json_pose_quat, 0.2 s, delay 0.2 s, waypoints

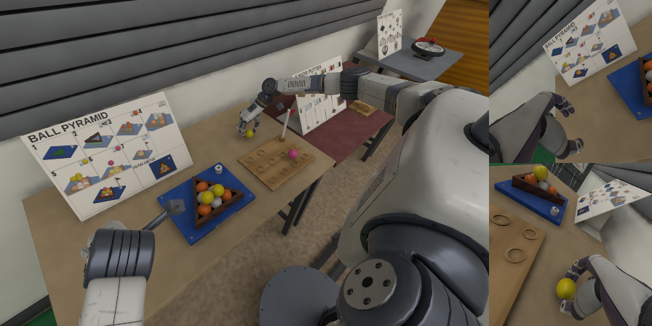R 627 -328 21, 0 0 -100, 44 90 0, 37, tips 15 20 124, 24 72 125, 6 72 125, -9 40 64, -21 39 58. L 470 340 193, 0 0 -100, -100 0 0, 50, tips 15 -14 124, 23 -79 125, 6 -79 125, -10 -40 66, -21 -39 60. Base. Camera 189 355 691, 37 -56 -74, -80 -60 6
{"right": {"position": [0.627, -0.328, 0.021], "rotation": [0.002, -0.228, -0.974, -0.001], "gripper": 0.037, "thumb": [0.015, 0.020, 0.124], "index": [0.024, 0.072, 0.125], "middle": [0.006, 0.072, 0.125], "ring": [-0.009, 0.040, 0.064], "little": [-0.021, 0.039, 0.058]}, "left": {"position": [0.470, 0.340, 0.193], "rotation": [0.000, 0.705, -0.709, 0.002], "gripper": 0.050, "thumb": [0.015, -0.014, 0.124], "index": [0.023, -0.079, 0.125], "middle": [0.006, -0.079, 0.125], "ring": [-0.010, -0.040, 0.066], "little": [-0.021, -0.039, 0.060]}, "base": [0.000, 0.000, 0.000]}

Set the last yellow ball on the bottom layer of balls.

{"right": {"position": [0.624, -0.324, 0.031], "gripper": 0.022, "thumb": [0.016, 0.032, 0.122], "index": [0.023, 0.067, 0.124], "middle": [0.006, 0.066, 0.124], "ring": [-0.009, 0.040, 0.061], "little": [-0.020, 0.039, 0.054]}, "left": {"thumb": [0.016, -0.013, 0.124], "index": [0.023, -0.079, 0.126]}}
